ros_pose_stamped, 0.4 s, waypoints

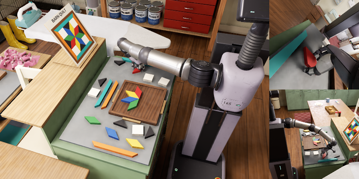R -229 -521 876, 0 0 -100, 15 99 0, 33, tips 12 8 104, 12 71 106, 5 37 62, -9 33 56. Base. Camera 870 -234 1846, -67 -19 -71, -27 96 0
pose: {position: {x: -0.2290, y: -0.5206, z: 0.8761}, orientation: {x: 0.078, y: 0.997, z: 0.000, w: 0.002}}
gripper: {position: 0.0331}
thumb: {thumb_x: 0.0121, thumb_y: 0.0078, thumb_z: 0.1044}
index: {index_x: 0.0122, index_y: 0.0705, index_z: 0.1055}
middle: {middle_x: 0.0054, middle_y: 0.0365, middle_z: 0.0622}
ring: {ring_x: -0.0085, ring_y: 0.0335, ring_z: 0.0555}
base: {forward: 0.0000, left: 0.0000, turn_left: 0.000}

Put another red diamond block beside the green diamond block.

pose: {position: {x: -0.2289, y: -0.5206, z: 0.8757}, orientation: {x: 0.078, y: 0.997, z: 0.000, w: 0.002}}
gripper: {position: 0.0265}
thumb: {thumb_x: 0.0126, thumb_y: 0.0138, thumb_z: 0.1044}
index: {index_x: 0.0127, index_y: 0.0655, index_z: 0.1055}
middle: {middle_x: 0.0054, middle_y: 0.0365, middle_z: 0.0623}
ring: {ring_x: -0.0085, ring_y: 0.0335, ring_z: 0.0556}
base: {forward: 0.0001, left: 0.0001, turn_left: 0.000}
